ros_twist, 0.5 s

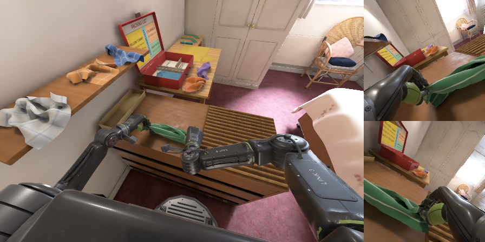R 441 52 782, 45 14 -88, 89 -9 44, 0, tips 15 43 122, 22 54 126, 4 54 125, -13 50 122, -27 52 109. L 456 285 785, 41 -24 -88, -89 10 -45, 0, tips 16 -41 122, 22 -54 125, 4 -52 124, -12 -49 122, -28 -90 109. Base. Head 12 50. Camera 96 18 1313, 63 13 -77, 21 -98 0

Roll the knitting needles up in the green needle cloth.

right_twist: {linear: {x: -0.068, y: 0.009, z: -0.035}, angular: {x: -0.01, y: -0.16, z: 0.00}}
right_gripper: {position: 0.000}
right_thumb: {thumb_x: 0.000, thumb_y: 0.000, thumb_z: 0.000}
right_index: {index_x: 0.000, index_y: 0.000, index_z: 0.000}
right_middle: {middle_x: 0.000, middle_y: 0.000, middle_z: 0.000}
right_ring: {ring_x: 0.000, ring_y: 0.000, ring_z: 0.000}
right_little: {little_x: 0.000, little_y: 0.000, little_z: 0.000}
left_twist: {linear: {x: -0.073, y: 0.011, z: -0.035}, angular: {x: 0.00, y: -0.16, z: 0.00}}
left_gripper: {position: 0.000}
left_thumb: {thumb_x: 0.000, thumb_y: 0.000, thumb_z: 0.000}
left_index: {index_x: 0.000, index_y: 0.000, index_z: 0.000}
left_middle: {middle_x: 0.000, middle_y: 0.000, middle_z: 0.000}
left_ring: {ring_x: 0.000, ring_y: 0.000, ring_z: 0.000}
left_little: {little_x: 0.000, little_y: 0.000, little_z: 0.000}
cmd_vel: {linear: {x: 0.000, y: 0.000}, angular: {z: 0.000}}
head: {pan: 0.00, tilt: 0.00}
